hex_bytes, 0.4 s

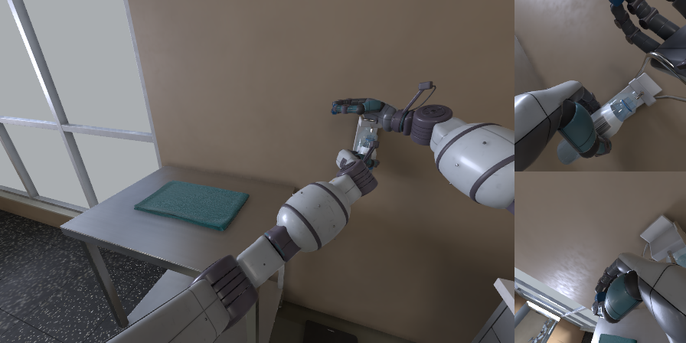R 264 130 742, -98 1 20, 20 0 98, 21, tips 22 37 153, 30 76 154, 6 80 154. L 399 322 761, 83 22 52, 54 -4 -84, 53, tips 22 -20 153, 30 -92 154, 6 -93 154. Camera 564, 0 44 90, 100 0 0

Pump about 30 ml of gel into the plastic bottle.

7778007F9800800800F5480881B7F37FF7ED7F78017F37F9800800800800800800AE6800800800800800800800800800
